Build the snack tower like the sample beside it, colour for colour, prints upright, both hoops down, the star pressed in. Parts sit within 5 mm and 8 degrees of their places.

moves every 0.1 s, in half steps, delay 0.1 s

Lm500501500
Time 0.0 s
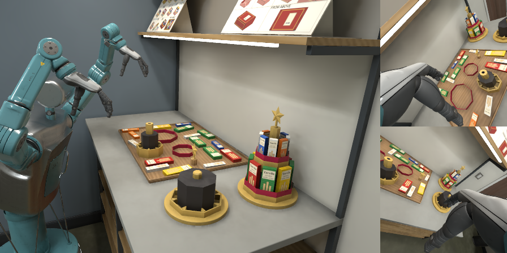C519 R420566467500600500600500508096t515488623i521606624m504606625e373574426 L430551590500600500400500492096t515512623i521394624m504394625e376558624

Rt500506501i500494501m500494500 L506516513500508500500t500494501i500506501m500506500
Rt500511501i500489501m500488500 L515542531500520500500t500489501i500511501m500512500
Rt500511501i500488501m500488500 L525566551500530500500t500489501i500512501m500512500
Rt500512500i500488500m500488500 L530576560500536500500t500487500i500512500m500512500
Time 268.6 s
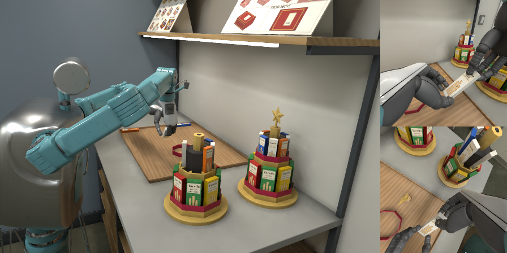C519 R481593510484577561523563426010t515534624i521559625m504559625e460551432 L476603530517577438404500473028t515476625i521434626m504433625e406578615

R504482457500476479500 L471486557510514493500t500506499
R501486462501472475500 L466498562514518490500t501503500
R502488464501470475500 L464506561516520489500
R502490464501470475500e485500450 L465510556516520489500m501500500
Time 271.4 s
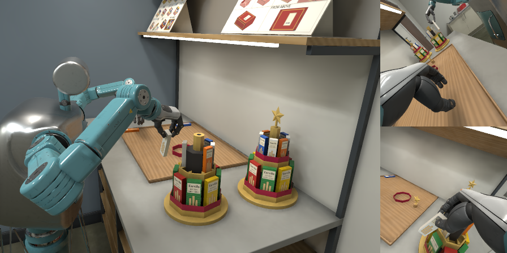C519 R485578457496590543583479551010t515534624i521559625m504559625e434579371 L428619610504599487441513580043t515482624i521424625m504424625e347590626

R511492466496466480500 L469518551513524502500
R513492465496464480500 L472518546511522503500
R515492464495464483500 L475520541509520503500
R518492463495466483500e504492505 L477522536509518502500
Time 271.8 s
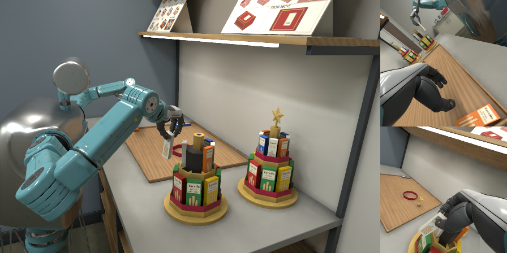C519 R487576450499591540564470570010t515534624i521559625m504559625e432581370 L421623621501600495456505589043t515482624i521424625m504424625e348590626

R521492465495466483500 L481526528507514502500
R529490462495466483500 L489528518504508501500
R537492462495464483500 L496528507
R551492460495466483500 L499518502
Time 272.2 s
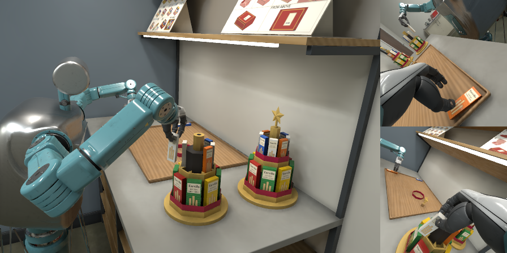C519 R492574442500593537541466585010t515534624i521559625m504559625e435579372 L418628627500600500465501594043t515482624i521424625m504424625e348591626

R560494462495468485500
R562498469494470487500
R556504484495474489500 L502500499
R535512506497484490500
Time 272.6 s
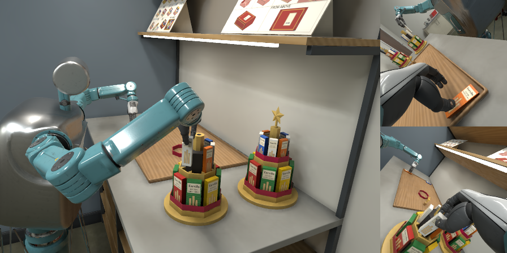C519 R503573434501594535516466593010t515534624i521559625m504559625e445575380 L417630627500600500465500594043t515482624i521424625m504424625e348591626

R518518524
R506512519498498499500
hold
R501500502
